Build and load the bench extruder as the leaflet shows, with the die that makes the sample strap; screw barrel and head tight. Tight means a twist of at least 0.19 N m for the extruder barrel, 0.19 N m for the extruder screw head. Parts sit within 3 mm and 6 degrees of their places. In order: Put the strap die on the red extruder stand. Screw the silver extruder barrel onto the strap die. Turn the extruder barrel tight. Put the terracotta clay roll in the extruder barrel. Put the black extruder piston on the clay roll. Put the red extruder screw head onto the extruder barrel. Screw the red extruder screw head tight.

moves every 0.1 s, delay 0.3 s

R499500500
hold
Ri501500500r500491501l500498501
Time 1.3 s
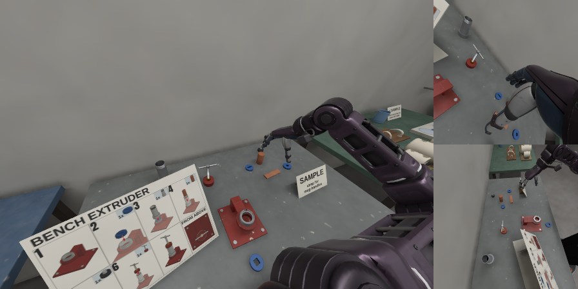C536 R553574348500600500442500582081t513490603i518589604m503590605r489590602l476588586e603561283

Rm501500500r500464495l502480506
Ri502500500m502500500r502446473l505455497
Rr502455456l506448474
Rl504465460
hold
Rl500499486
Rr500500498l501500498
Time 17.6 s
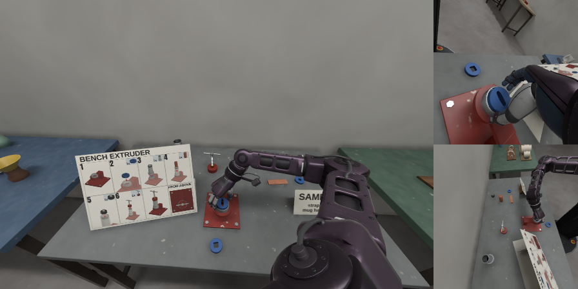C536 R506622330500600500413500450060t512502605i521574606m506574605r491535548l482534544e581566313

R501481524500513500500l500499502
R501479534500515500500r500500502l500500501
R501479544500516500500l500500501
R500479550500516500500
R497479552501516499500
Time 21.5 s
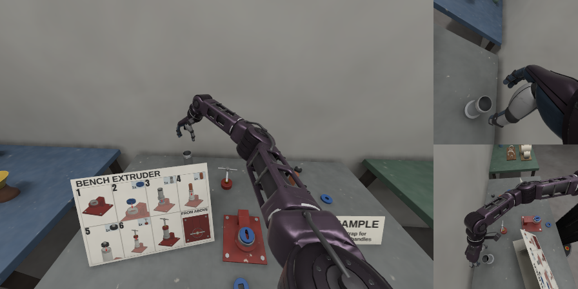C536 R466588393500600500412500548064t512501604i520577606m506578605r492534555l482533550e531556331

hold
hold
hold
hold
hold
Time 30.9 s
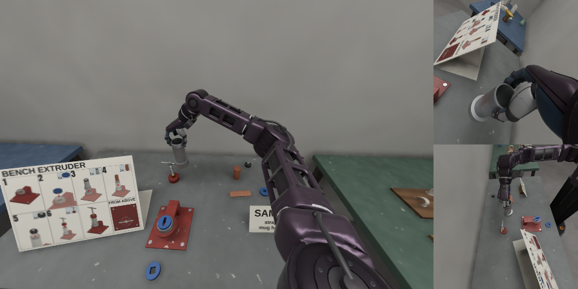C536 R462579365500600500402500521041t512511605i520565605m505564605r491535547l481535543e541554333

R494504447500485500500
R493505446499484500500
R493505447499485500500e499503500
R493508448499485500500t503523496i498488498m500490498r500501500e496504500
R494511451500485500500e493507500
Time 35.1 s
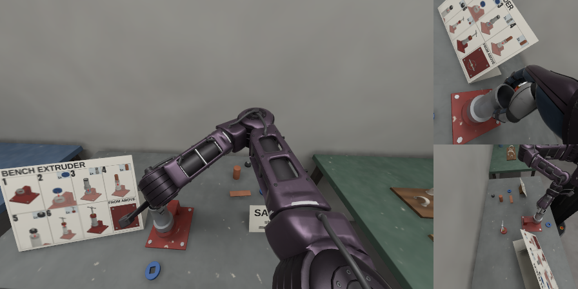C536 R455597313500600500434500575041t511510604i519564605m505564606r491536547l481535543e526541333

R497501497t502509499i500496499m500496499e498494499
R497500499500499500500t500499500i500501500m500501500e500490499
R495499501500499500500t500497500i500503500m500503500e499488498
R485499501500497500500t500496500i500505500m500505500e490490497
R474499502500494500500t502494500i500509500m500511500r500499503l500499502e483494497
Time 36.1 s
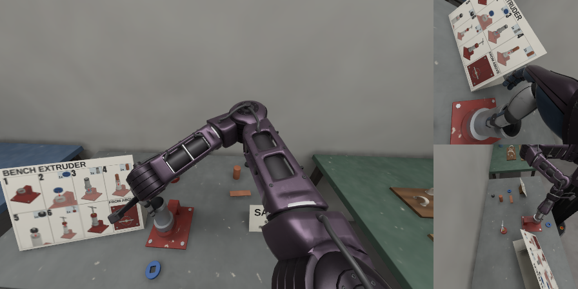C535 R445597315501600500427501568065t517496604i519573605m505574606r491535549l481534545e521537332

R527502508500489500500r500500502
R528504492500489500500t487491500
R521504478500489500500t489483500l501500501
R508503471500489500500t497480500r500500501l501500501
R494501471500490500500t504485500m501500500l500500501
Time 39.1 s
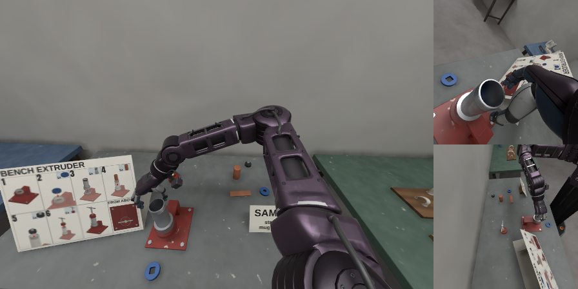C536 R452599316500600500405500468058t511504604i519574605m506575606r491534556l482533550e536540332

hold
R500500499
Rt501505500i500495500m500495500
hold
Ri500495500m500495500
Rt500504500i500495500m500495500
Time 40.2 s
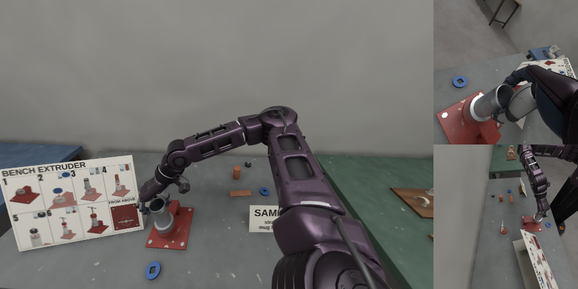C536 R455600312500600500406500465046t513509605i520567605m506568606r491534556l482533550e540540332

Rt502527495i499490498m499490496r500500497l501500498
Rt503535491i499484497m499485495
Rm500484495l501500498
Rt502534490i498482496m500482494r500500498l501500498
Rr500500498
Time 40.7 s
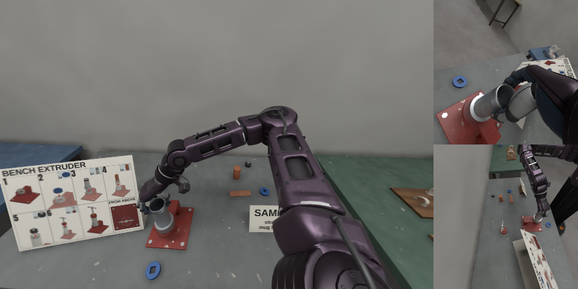C536 R455600312500600500406500465042t513510604i520565605m505565605r491534555l482533549e540540332

Rm499483495r500500498l500500498
hold
Rr500500498l500500498
R499500499500501500500
R499500499500511500500
R500500499501522500500t502534490i499483496r500501498l500501498
R500500499501531500500
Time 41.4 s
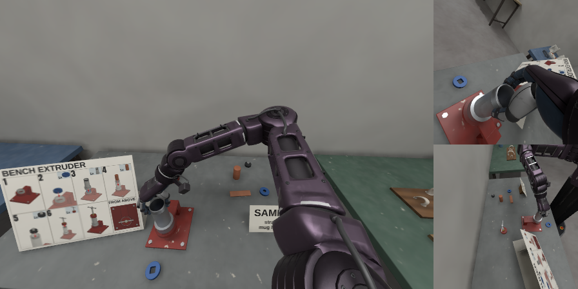C536 R455600312500600500406500465041t513511604i520564605m505564605r492534550l482533545e540540332

R500500499500536500500
R499500500500538500500
R499500500500539500500t508533491m499481494r500501499l500501500
R499499500500540500500e479503502
R499499500500538500500t513533491m500481493
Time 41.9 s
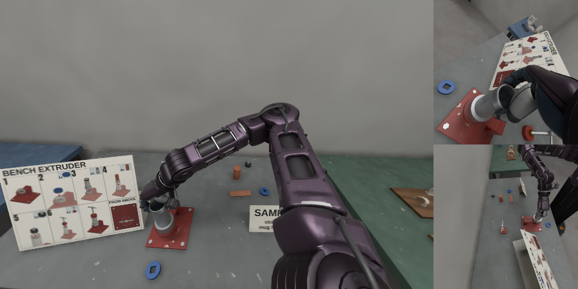C536 R455600312500600500401500510040t507512604i521563605m505566606r492534548l482534543e540538332

R500500499500498500500t515533491r500501499
R500500499
Rt516534490i496484496m499482494
hold
hold
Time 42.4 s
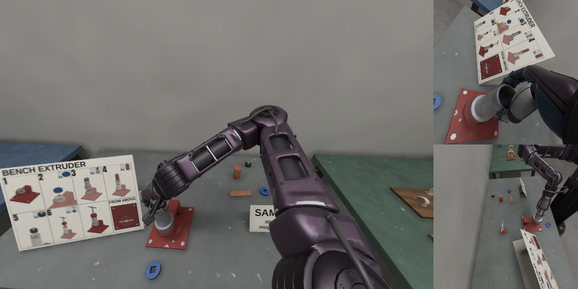C536 R456599313500600500410500544040t508512604i522563605m506565605r492536547l482535543e534540333

R499500498500502500500t510531492i496484496m500484495
R499500498500503500500t505514498i498493499m500492498
Rt500499500i500501500m500501500
Rt501497500i500503500m500502500
R500500498t501496500i500505500m500504500
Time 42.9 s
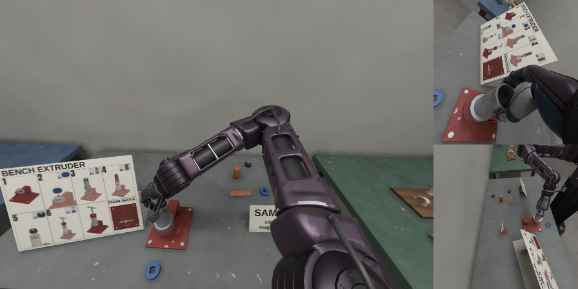C536 R455599312500600500409500542040t510512604i522563605m505565605r492536547l482535543e535540333

Rt502490500i500512500m500512500r500500501l500500501
Rt503492500i499509500m500512499r500498505l500500503
R500499499t503496500i498506500m500506500r500499504l500499503
R500496499500499500500t502501500i498501500m500499500l501498505
R500491500r500498503
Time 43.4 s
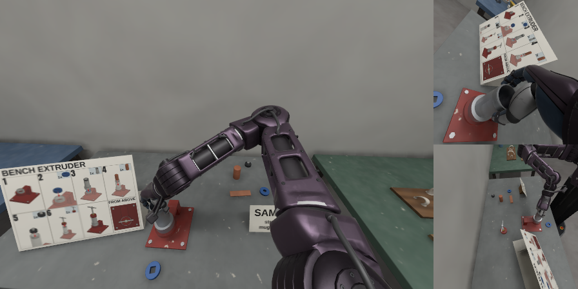C536 R455600312500600500410500544056t510504604i522572606m505573606r492536547l482535543e535540333

R502487504r500498503
R506485510t500501500
R513486519r500500502l500500501
R518490528500501500500l500500501e533495495
R523495537e537499493
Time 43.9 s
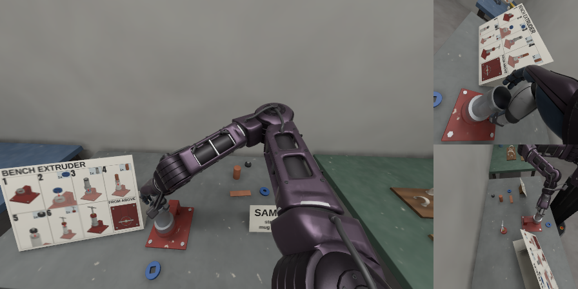C536 R456596314500600500410500543059t512503604i520575605m505575606r492533553l482533549e537538332

R526498542500501500500r500501501
R529501543500501500500
R530502543
R531503541501501500500
R532505540
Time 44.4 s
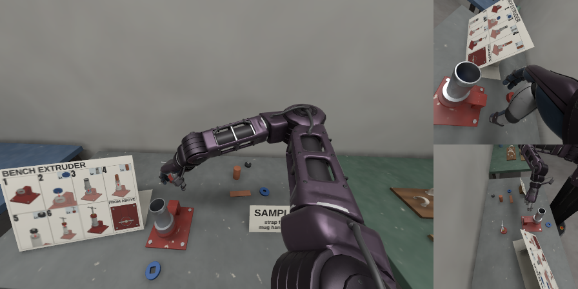C536 R467593331500600499410500544059t512504604i520575605m505575606r492533555l482533550e553538329

R534507538501501500500
R535509537500502500500
R537511534e517505490
R538513532501501499500e517507490
R540514530e516509490
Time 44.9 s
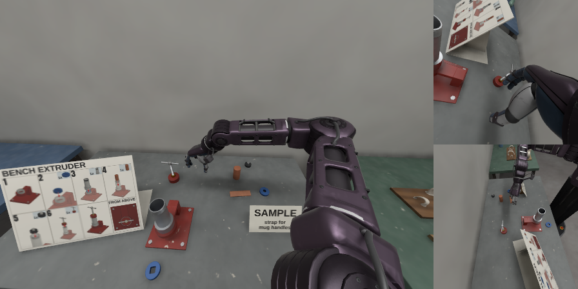C536 R485596353499600500411500546059t512504604i520575605m505575606r492534555l482533550e568543324

R542517528500501499500
R542518526
R541519525501501500500
R539521523501501500500
R537524521
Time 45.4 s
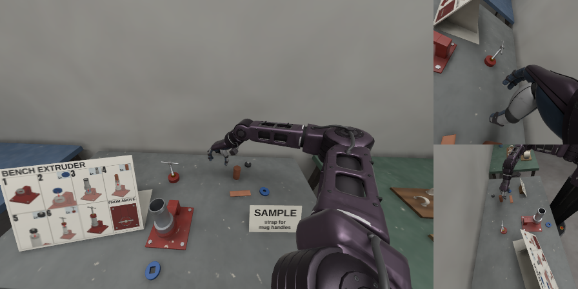C536 R505603369500600499412500547059t512504604i520575605m505575606r492534555l482533550e576547319

R531524518500501499500
R524522514
R516517509501501500500
R510512505501501500500
R504506501
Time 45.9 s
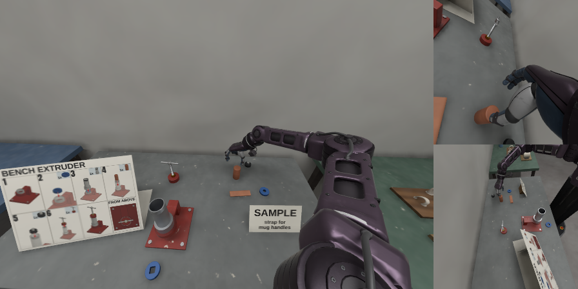C536 R524615380500600499413500549059t512504604i520575605m505575606r492534555l482533550e579551317

hold
hold
hold
hold
Rt500499500i499502500m500496499
Rt500494500i497507500m499481492
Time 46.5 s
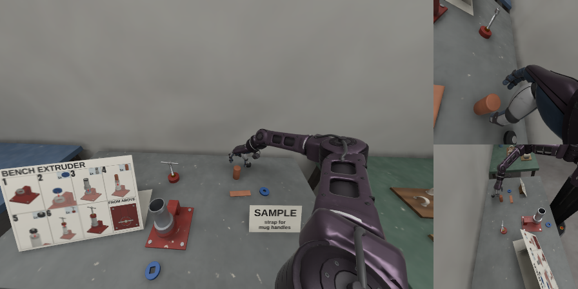C536 R528620382500600500413500549059t512504604i520575605m505575606r492534555l482533550e578553317

Rt500489500i494511499m499468477
Rt500488499i494512498m500468465
Rt500491498m501480466
Rt500496499m501493479
hold
Rm500500497
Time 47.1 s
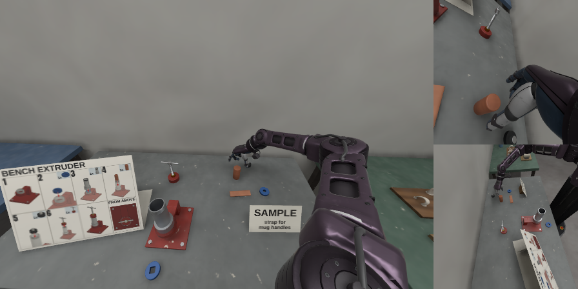C536 R528620382500600500413500549059t512492604i514587604m504540578r492534555l482533550e578553317

Rt500505501i499495501
R499505500t500511501i499483501
R499512500t501513501i500483501
R499517500t500513500i500486500
R499518500t500511500
R500516500i500492500m500500499
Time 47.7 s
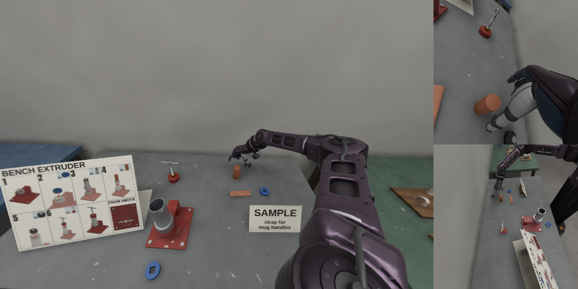C536 R528620383500600500413500549053t512494604i512583605m505537563r492534555l482533550e578554318

R500513499t500503500i500499500e494503505
R499508498t500501500
hold
hold
R500499499m500500501
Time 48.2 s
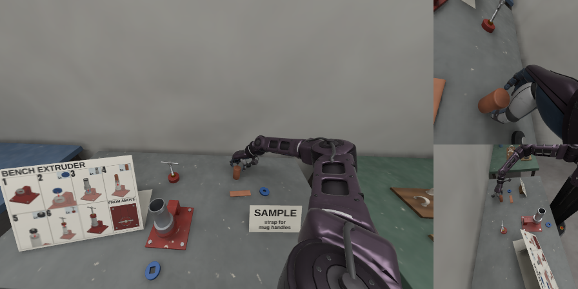C536 R528629383500600500413500549030t512509604i512566605m505537562r492534555l482533550e575556319

hold
Rt500505500i500495500
hold
Rt500505500i500495500
Rt500504500i500495500
Rt500504500
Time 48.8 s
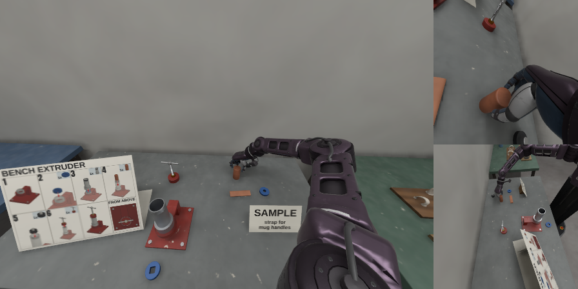C536 R528630383500600500413500549028t513511605i512567605m505537563r492534555l482533550e574556320

Rt500504500i500496500
Rt500499500i500500501
Rt501505499i501495499m500500499
Rt501510498i502488498m500500497r500500498l500500498
Rt501515497i502484497
R500498499i501486497m500500497r500500497l501500498
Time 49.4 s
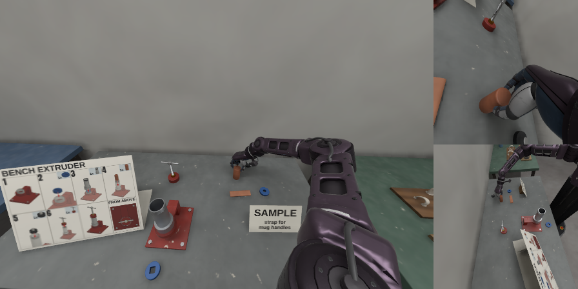C536 R528630383500600500413500549022t513516605i512564606m505537563r492534555l482533550e574556320

R500494499t501516497i501485497m500500497l501500498
R498488498r500500498
R494480495500501500500m500500497r500500498l500500498
R490471490500502500500r500500498l500500498
R484464484500502500500
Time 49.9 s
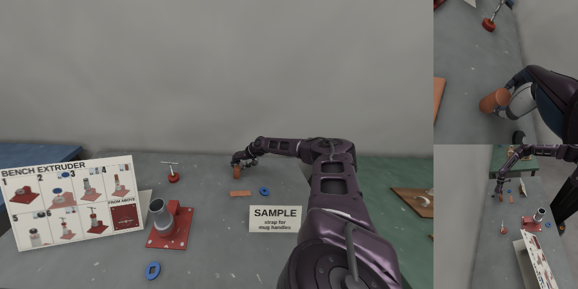C536 R528629383500600500413500549019t513517604i513561605m505537558r492534552l483533547e575556319

R478460478500502500500m500500498r499500498l500500498
R473458473500502500500
R470458470500502500500
R469459469500502500500m500501498r500501498l500501499
R469460469499503500500
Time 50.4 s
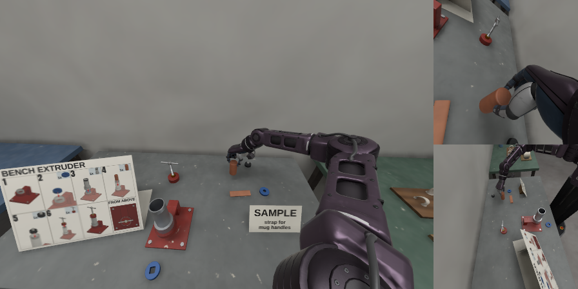C536 R520612376500600500415500552019t513518605i513562605m505537555r492534550l482533545e580551315

R468460469
R466461468499502500500
R465464467500502500500e489485508
R464467465500502500500e485481510
R464470464499502500500e480480512
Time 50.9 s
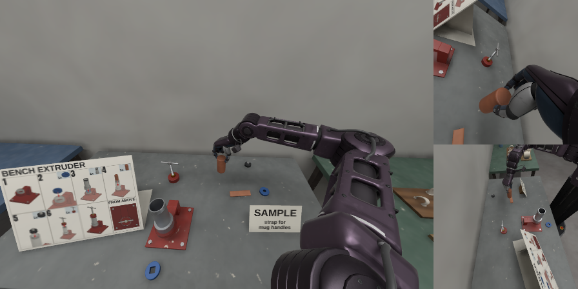C536 R505591360500600500417500556020t513518605i513562605m505538553r492534548l482534543e582548314

R462474462499502500500e477478513
R461478462500502501500
R460482461500502501500
R459487460499502500500
R458491459499502500500
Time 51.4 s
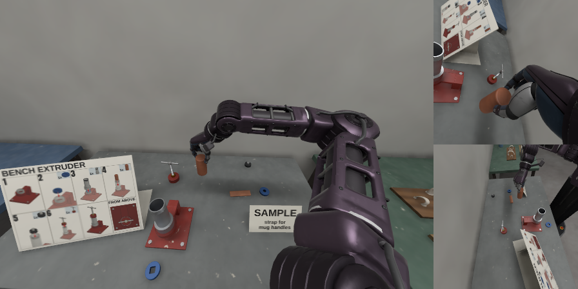C536 R486576342500600500419500559020t513518605i513562605m505538553r492534548l482534543e573538320

R459497459500502500500e451477509
R462502463500502500500e452480506
R468507468499502500500e456484503
R476508476e466487500
R485508484500501501500e477490498
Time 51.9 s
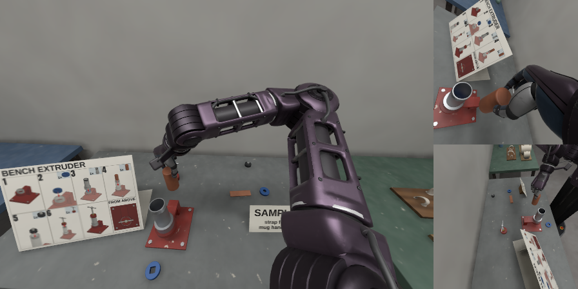C536 R465571322500600501421500562020t513518605i513562605m505538553r492534548l482534543e551525326

R492505490e487494498
R497502495e495498499
Re499498499
hold
hold
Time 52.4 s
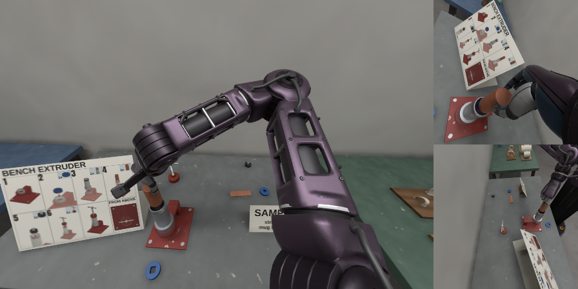C536 R456575313500600500423500564020t513518605i513562605m505538553r492534548l482534543e535519327

R499503498
R499506498
R499509498
R500512498
R500518498
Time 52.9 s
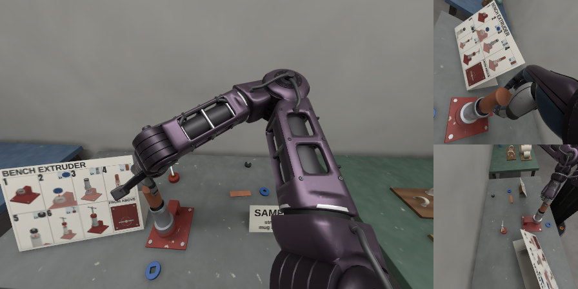C536 R455577313500600500423500564020t513518605i513562605m505538553r492534548l482534543e534519327

R500522499
R500525500
R500526500
R500520499
R500513499
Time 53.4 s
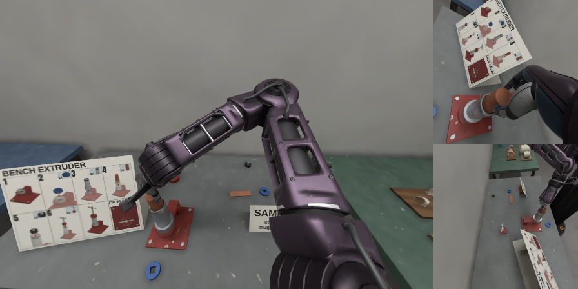C536 R456586312500600500423500564020t513518605i513562605m505538553r492534548l482534543e532524329

R499506499
hold
Rt500515496r500501499l500501499
hold
hold
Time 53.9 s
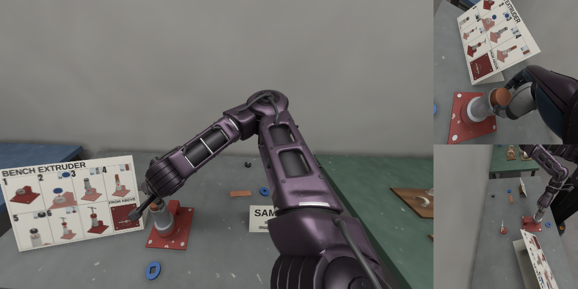C536 R456594313500600500423500564020t513518605i513562605m505538553r492534548l482534543e530530331

R500499498500501500500t500507499i501492499
R500499499500502500500t501500500i500499500r500499501l500499501e498496498
Rt501498500i500502500
Rt501496500i500504500
R500498498t500495500i500505500m500499502r500500502l500500501
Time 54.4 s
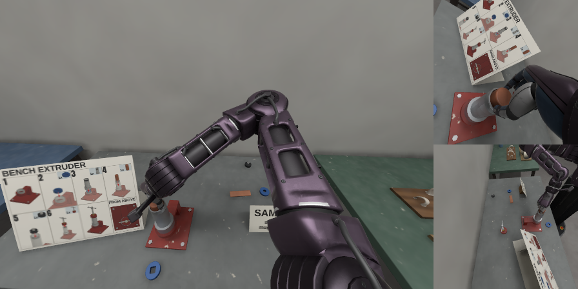C536 R456594313500600500423500564020t512517604i513562606m505538553r492535547l482535542e530530331

R500496499t500496500i500503500m500499505r500498502l501498502
R504495503500503500500m500498506r500499505l501499504
R509496508500505500500m500499506r500500503
R517500516500507499500m500500505r500500502
R524504524500508499500r500500502l500500501
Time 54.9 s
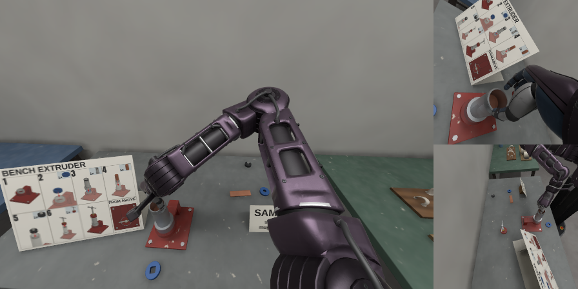C536 R456592313500600500424500565027t513512604i513567606m505537556r492533549l482533544e530528330

R531508531500508500500l500500501
R536512535501508500500r500500502l500500501e546514496
R538514537501508500500l500500501e544514492
R537514537500509500500r500500501l500500501
R537514537500509500500l500500501
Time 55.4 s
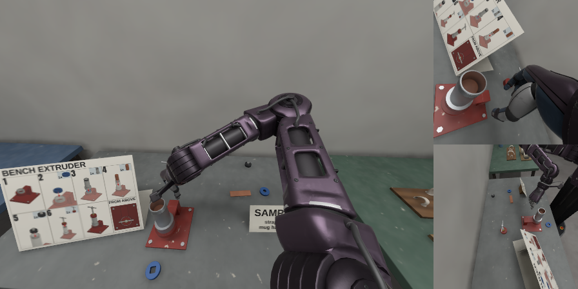C536 R468594325500600499433500574027t513512604i513567606m505536562r492533553l482533548e543532330

R538515537501508499500r500501501l500500501
R537514537501508499500l500500501
R537514537500508500500
R538514538500509500500
R538514538501509500500
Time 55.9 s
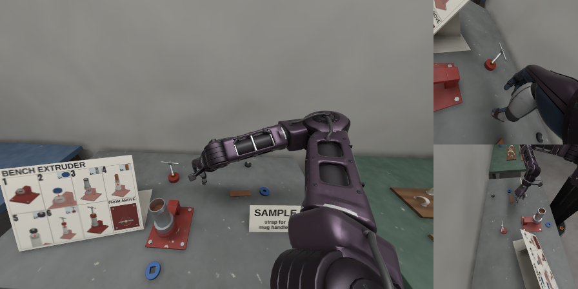C536 R488602345500600500445500584027t513512604i513567606m505536562r492533555l482533549e565540325

R537514538501509500500
R537514537500508499500
R537513537500508499500
R538514538501509500500
R537514538501509500500
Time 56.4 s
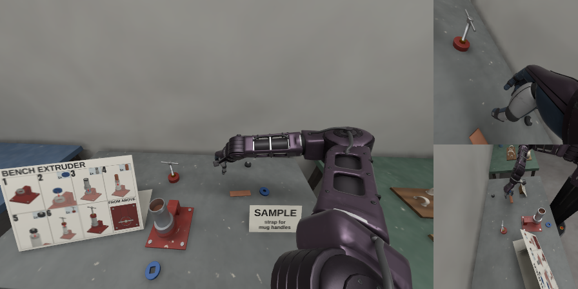C536 R507610365500600500459500591027t513512604i513567606m505536562r492534555l482533550e577547318

R538514538501508500500
R537514537501508500500
R537515537501509499500
R534517535501509499500
R532519534501508500500
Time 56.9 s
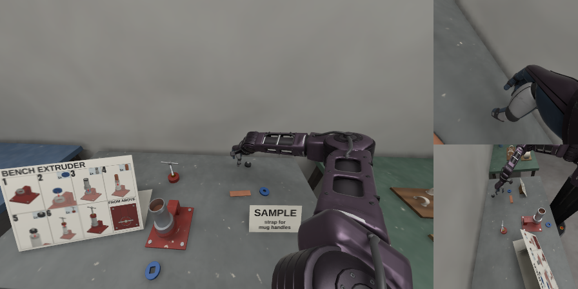C536 R528617385500600500473500596027t513512604i513567606m505536562r492534555l482533550e579550317

R528520529500507500500
R522519523501506500500
R514515515501505500500
R507511508501503499500
R502505503
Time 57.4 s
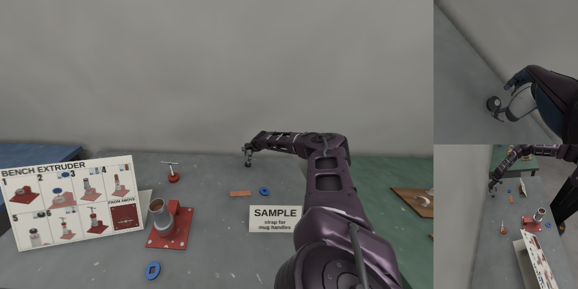C536 R545627402500600499487501599027t513512604i513567606m505536562r492534555l482533550e571553322

R500501500500501500500
R499499499
hold
hold
hold
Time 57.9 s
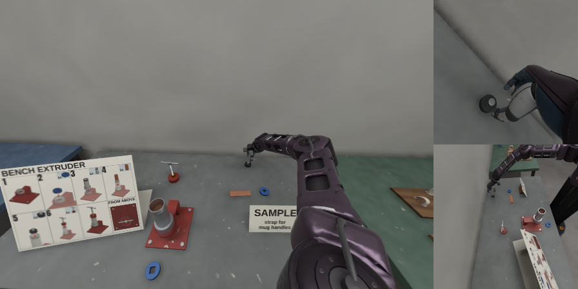C536 R548631406500600500491500600027t513512604i513567606m505536562r492534555l482533550e566557324

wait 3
R498506498t500510500i500495500
R498513498
R499517499t500505500i500494500
R500517499t500504500i500494500
R500513498t500501499i500496499
R499508498t500507498i501491498m500500499r500500499l501500499
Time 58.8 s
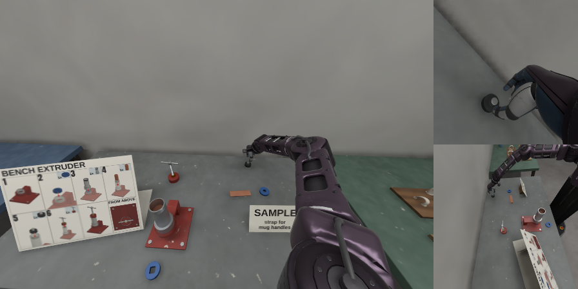C536 R548634406500600500491500600020t513518605i513564606m505536562r492534555l482533550e565559325

R499505499t500501499i500496499m500500501r499500500l501500500
R499504499t500506499i501492499m500500499r500500499l500500499
Rt501509498i501490497m500500497r500500497l500500498
Rt500499501i500501500m500501500r500500501l500500501
Rt500496501i499506501m500500502
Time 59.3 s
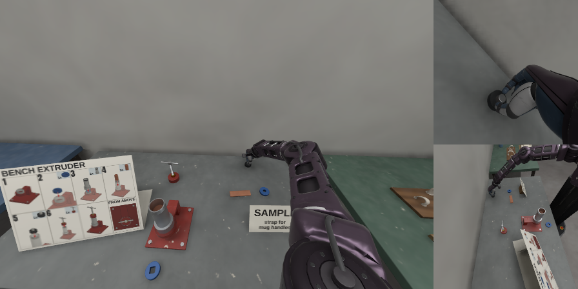C536 R548641406500600500491500600009t513524603i513555604m505536562r492534555l482533549e562563326

Rt500495502i499507502m500500502r500500502
Ri499504501m500500501
Rt500504500i500497500
Rt500507500i500495500
Ri500495500
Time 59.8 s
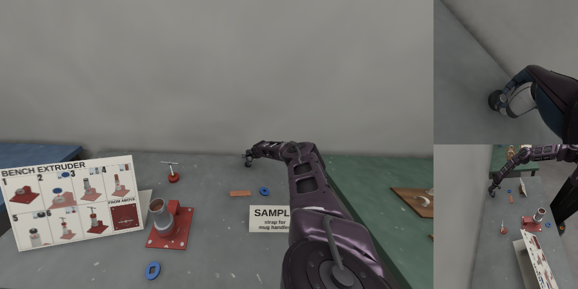C536 R548641406500600500491500600011t513523604i513556605m505536562r492534556l482533550e562564326

Rt500505499i500496499
Rt500507498i501494498m500500498r500500498l500500498
Rt501510497i502491497m500500497
R500497498t501512496i502489496r500500497l501500498
R500493498500499500500m500500497l501500498
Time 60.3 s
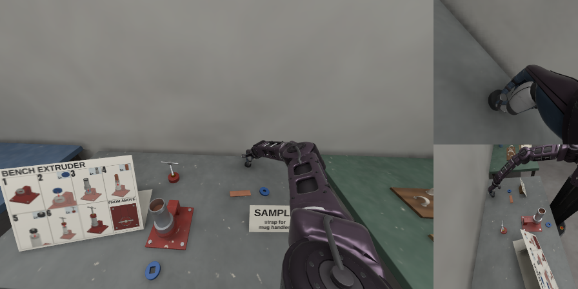C536 R548641406500600500491500600006t513527605i513553605m505537562r492534556l482533550e562564326

R497487497t500507498i500493498m500500497r500500498
R494480493500498500500t500503499i500496499r500500498l500500498
R489473487500497500500m500500497r500500498l500500498
R483468481500497500500t500504499
R476465475500497500500m500500499r500501499l500501499
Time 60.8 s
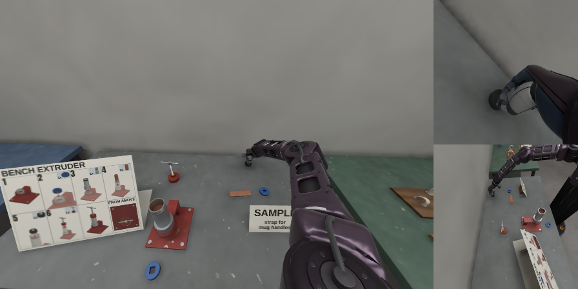C536 R547639406500600500490500599003t513529604i513552605m505537558r492534552l483533547e563562325

R471465470500497500500t501507498i501494498r500501499
R469466468500496500500t501508498i501493498m500500499r500501499l500501499
R469467467500496500500t501509497i501492498m500501498r500501498
R468467467499496500500t501510497i501491498l500501498
R467467467499496500500t501511497i502490497m500501498
